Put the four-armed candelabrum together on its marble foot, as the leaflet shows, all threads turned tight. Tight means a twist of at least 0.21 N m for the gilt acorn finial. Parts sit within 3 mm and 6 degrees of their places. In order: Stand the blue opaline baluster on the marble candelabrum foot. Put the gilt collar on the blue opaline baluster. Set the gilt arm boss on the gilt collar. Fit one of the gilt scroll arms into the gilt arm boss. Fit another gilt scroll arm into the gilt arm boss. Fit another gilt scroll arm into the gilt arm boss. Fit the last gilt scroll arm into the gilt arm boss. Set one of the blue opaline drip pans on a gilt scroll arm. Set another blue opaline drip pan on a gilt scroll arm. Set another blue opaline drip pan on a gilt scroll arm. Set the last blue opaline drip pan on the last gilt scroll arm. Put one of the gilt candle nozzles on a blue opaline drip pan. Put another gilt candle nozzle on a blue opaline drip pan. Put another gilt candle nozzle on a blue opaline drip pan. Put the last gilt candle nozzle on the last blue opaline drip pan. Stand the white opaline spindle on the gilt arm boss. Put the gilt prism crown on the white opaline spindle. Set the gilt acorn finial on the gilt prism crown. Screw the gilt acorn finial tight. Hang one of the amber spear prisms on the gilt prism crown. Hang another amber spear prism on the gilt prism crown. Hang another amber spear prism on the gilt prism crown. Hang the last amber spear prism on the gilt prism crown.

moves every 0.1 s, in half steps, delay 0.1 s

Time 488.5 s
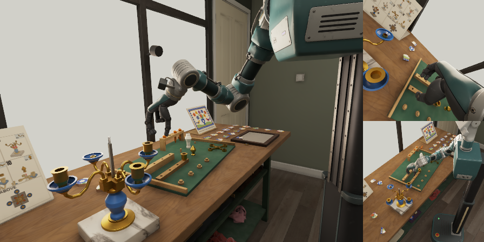C510 R481542429501600502415500553042t515518624i523575625m506575625r490540566l479539560e562515471

R529530598500526500500
R530532597500526500500
R531534594500526500500
R533538593500526500500
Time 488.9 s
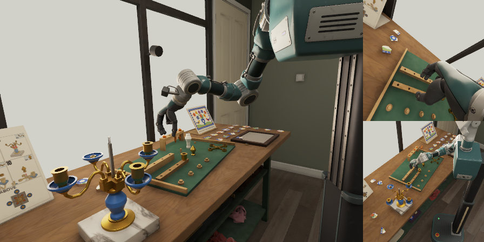C510 R487549451501600501427500569042t515518624i523575625m506575625r490540566l479539560e576510480

R536542590500526500500e552468531
R538548586500526500500e548470527
R537556580501524502500e542478516
R534568568501522502500e536490504
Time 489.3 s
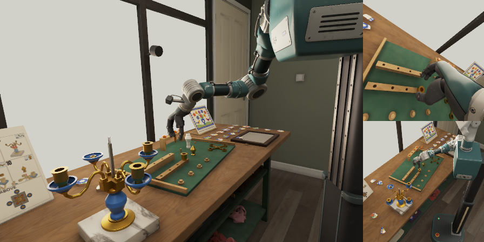C510 R495559471501600500442501582042t515518624i523575625m506575625r490540566l479539560e586504485

R531576554502518499500e527502495
R521572532502510499500
R511556512
R504530503
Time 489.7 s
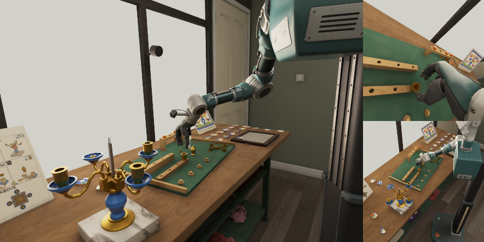C510 R501574481501600501451500587042t515518624i523575625m506575625r490540566l479539560e590506482

R501510497500500500500
hold
hold
hold
